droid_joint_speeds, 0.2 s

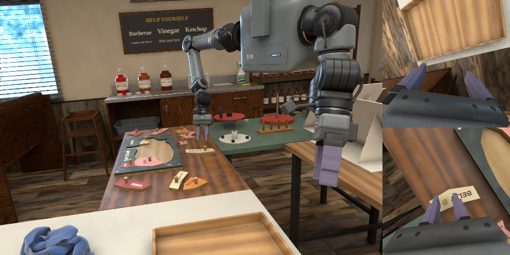R joints 41 95 -114 135 -2 -26 -132, 181 -323 78, 27 26 -93, 68 -73 0, 32. L joints 6 6 26 121 17 -108 87, 433 468 233, 34 13 -93, -73 -59 -35, 94. Torso joints 516. Base. Camera 911 740 487, -51 -82 -26, -83 55 -7

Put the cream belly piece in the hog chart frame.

[-0.11, -0.13, -0.09, -0.14, 0.17, 0.08, -0.31, 0.66, 0.00, 0.00, 0.00, 0.00, 0.00, 0.00, 0.00, 0.00, 0.000, 0.000, 0.000, 0.00]
